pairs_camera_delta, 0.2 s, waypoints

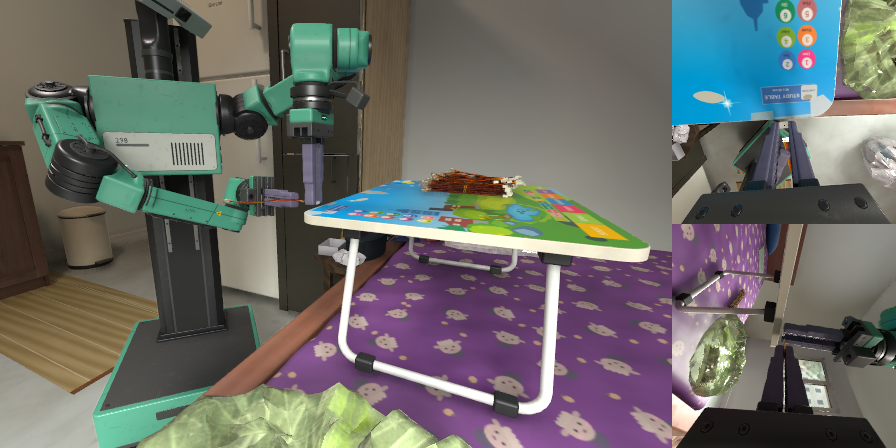R -80 -43 564, 63 12 -77, 3 -99 -14, 2. L -38 -46 538, 0 97 23, -40 21 -89, 12. Camera 835, 0 -97 -23

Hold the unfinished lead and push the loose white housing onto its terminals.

R: position x=-1 y=+0 z=+1 rotation rx=+0.0 ry=+1.6 rz=+0.5 grip=-2 | L: position x=-2 y=-1 z=+0 rotation rx=+0.0 ry=+1.6 rz=+0.4 grip=-12
